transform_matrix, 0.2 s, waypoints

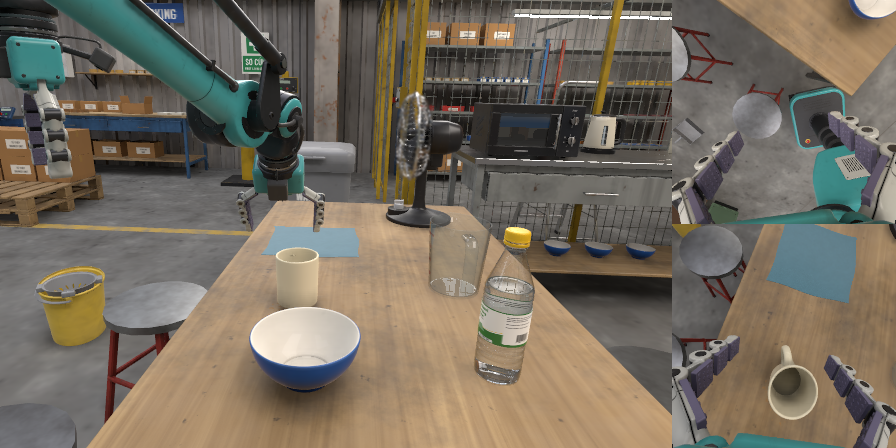R 774 206 131, 32 38 -87, 77 -64 0, 116. L 419 239 272, 0 0 -100, 0 -100 0, 116. Camera 326 -430 374, 65 70 -29, 74 -67 2
right matrix: 0.556 0.767 0.321 0.774 0.664 -0.642 0.384 0.206 0.500 0.000 -0.866 0.131; gripper: 0.116
left matrix: 1.000 0.000 -0.002 0.419 0.000 -1.000 -0.001 0.239 -0.002 0.001 -1.000 0.272; gripper: 0.116

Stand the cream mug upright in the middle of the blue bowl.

right matrix: 0.555 0.767 0.322 0.773 0.663 -0.642 0.385 0.203 0.502 0.000 -0.865 0.131
left matrix: 1.000 0.000 -0.001 0.419 0.000 -1.000 0.000 0.239 -0.001 0.000 -1.000 0.272
